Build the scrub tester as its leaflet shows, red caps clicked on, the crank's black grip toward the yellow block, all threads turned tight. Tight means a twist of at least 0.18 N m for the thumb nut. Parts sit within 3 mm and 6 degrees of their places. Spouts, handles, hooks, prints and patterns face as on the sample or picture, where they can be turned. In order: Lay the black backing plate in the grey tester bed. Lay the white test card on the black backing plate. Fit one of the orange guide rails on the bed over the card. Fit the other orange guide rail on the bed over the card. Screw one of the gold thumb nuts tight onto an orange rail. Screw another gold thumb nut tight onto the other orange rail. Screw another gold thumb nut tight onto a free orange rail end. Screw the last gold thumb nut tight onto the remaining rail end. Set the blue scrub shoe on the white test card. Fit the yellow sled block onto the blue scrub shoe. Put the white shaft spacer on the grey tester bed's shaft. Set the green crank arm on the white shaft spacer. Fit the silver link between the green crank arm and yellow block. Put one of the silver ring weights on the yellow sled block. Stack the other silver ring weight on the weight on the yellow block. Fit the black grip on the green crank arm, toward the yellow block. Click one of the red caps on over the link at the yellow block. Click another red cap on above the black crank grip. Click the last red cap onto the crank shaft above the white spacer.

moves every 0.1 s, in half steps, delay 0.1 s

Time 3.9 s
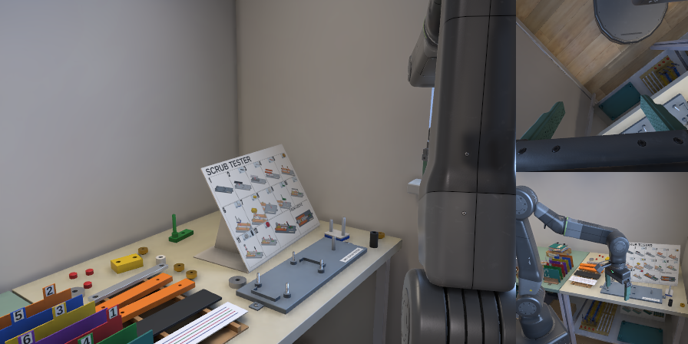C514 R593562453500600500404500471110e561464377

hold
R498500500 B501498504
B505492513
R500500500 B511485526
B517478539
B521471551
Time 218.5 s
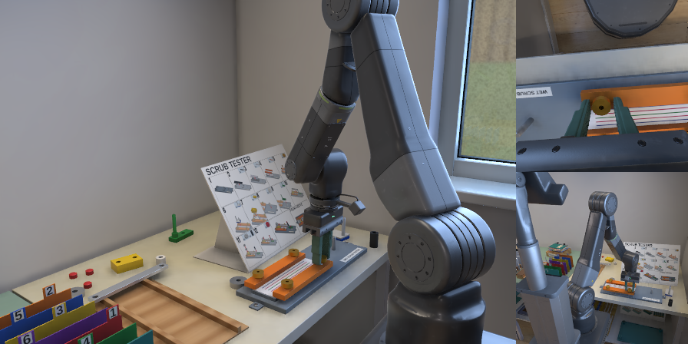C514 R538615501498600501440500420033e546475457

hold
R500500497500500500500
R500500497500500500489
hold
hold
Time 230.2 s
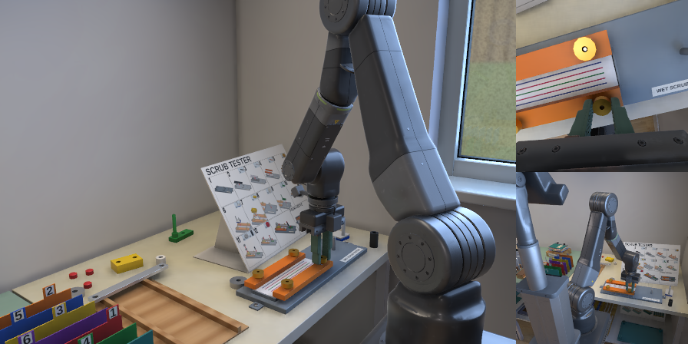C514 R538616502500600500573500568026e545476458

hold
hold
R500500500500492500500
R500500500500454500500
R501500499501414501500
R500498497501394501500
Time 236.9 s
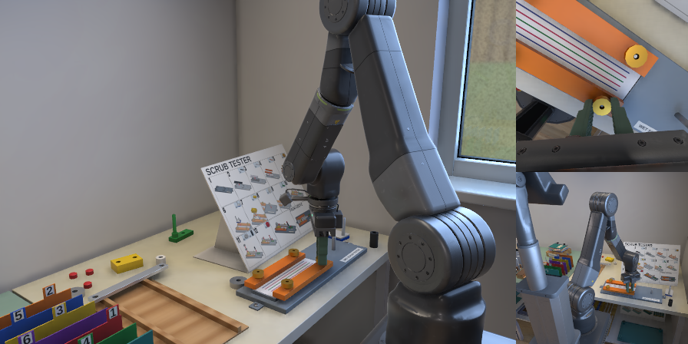C514 R538616502500600500512500599024e545476458

R499498499500602500500
R499498499500564500500
R499498499500524500500
hold
hold
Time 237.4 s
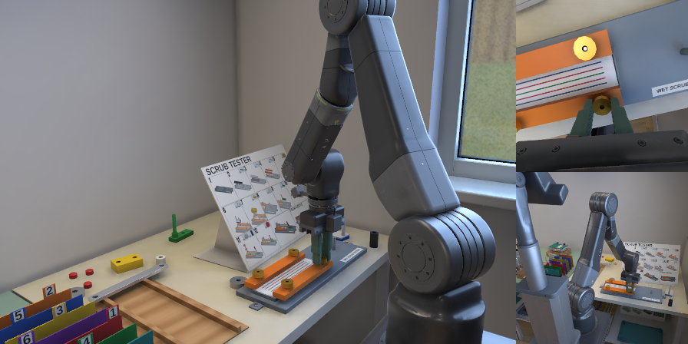C514 R538616501500600500573500568024e545476458

R499498499500498500510
R499498499500498500508
hold
hold
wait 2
R501500499500492500500
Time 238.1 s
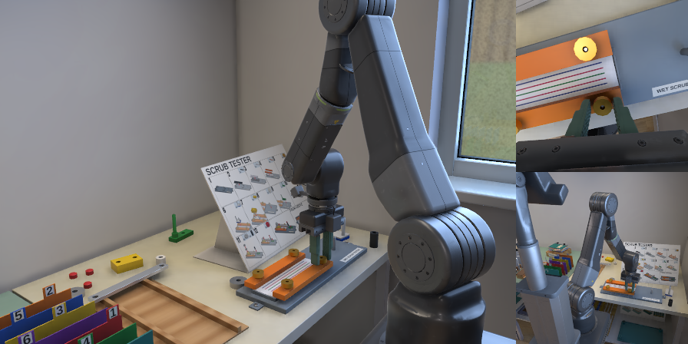C514 R538616502500600500573500568032e545476458

R501500499500454500500
R500500497501412501500
R500498497501394501500
R501498499500390500500
R501498499500390500500
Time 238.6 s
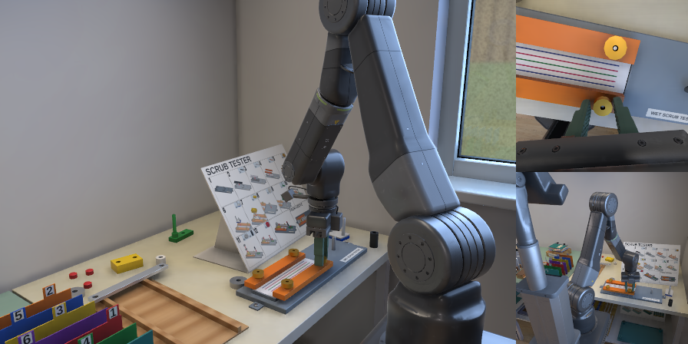C514 R538616501500600500527500596032e545476458

R500500497500390500500
R500500497500390500500
R500500500500390500500
R500498500500390500500
R501498499500390500500
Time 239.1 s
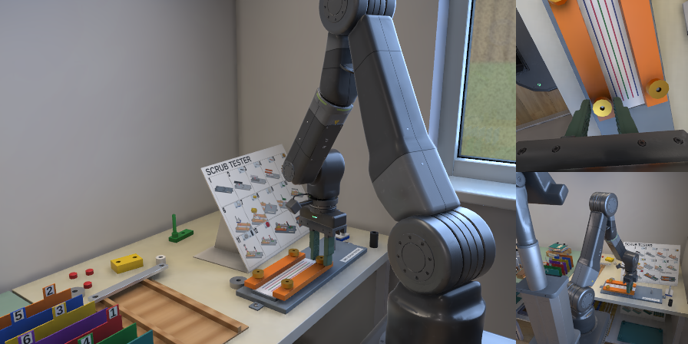C514 R538616501500600500430500572032e545476458

R501498499500390500500
R501500499501390499500
R500500497501390499500
R500498497500390500500
R501498499500390500500
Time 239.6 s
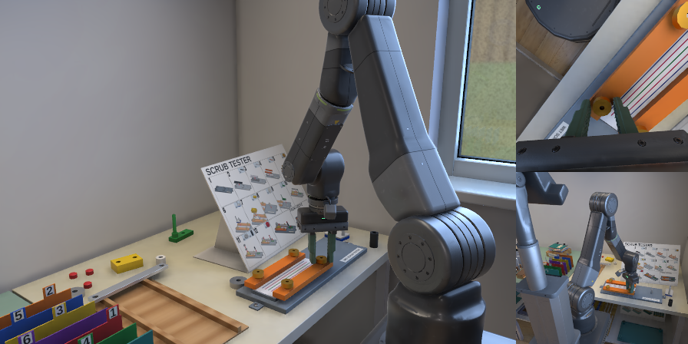C514 R538616501500600500403500476032e545476458

R501500499500390500500
R500500497500390500500
R499498499500390500500
R500498500500390500500
R501498499500390500500
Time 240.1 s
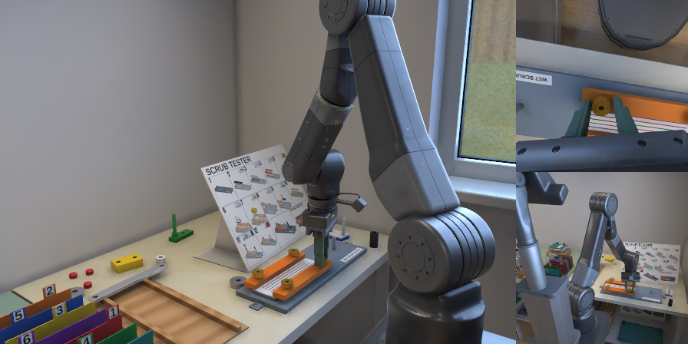C514 R538616501500600500471500404032e545476458

R500500497500390500500
R500500497501388501500
R500498500501388501500
R501498499501390499500
R501500499501390499500
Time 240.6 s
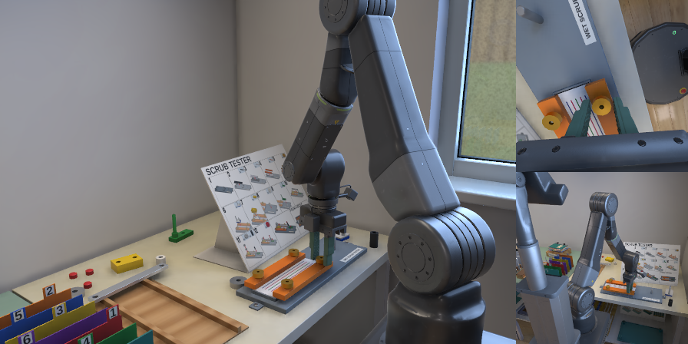C514 R538616501499600500569500428032e545476458

R500500497500390500500
R500498500500390500500
R500498500500398500500
R500498497500436500500
hold
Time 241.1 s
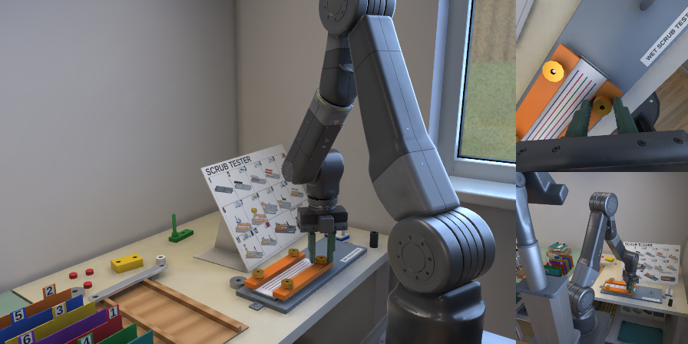C514 R538616502500600500598500521032e545476458

hold
R501500499500500500489
hold
hold
hold
hold
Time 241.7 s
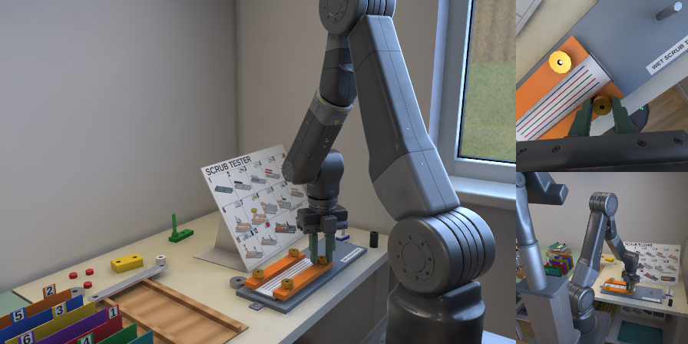C514 R538616501500600500595500530026e545476458

hold
hold
R499498499500500500493
R499498499500500500504
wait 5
R499498499500546500500
R499498499500592500500
R499498499500610500500
R499498499500612500500
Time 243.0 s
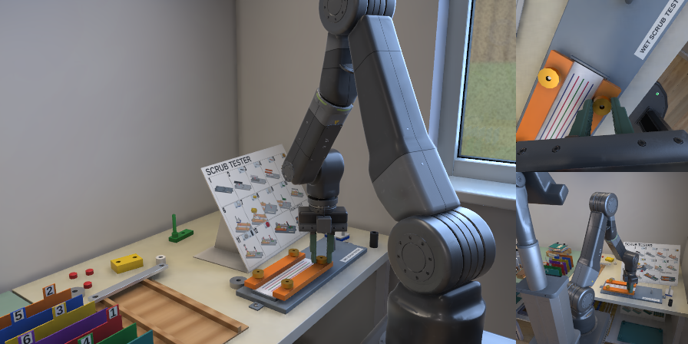C514 R538616501500600500599500487026e545476458

R501498499500610500500
R501498499500610500500
R501498499500610500500
R501498499500610500500
R500498497500610500500
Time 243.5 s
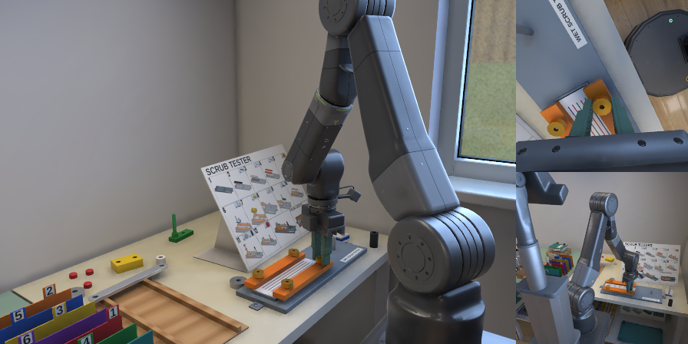C514 R538616502500600500538500408026e545476458

R500498497500612500500
R500498497500612500500
R500498497500610500500
R501498496500610500500
R501498496500610500500
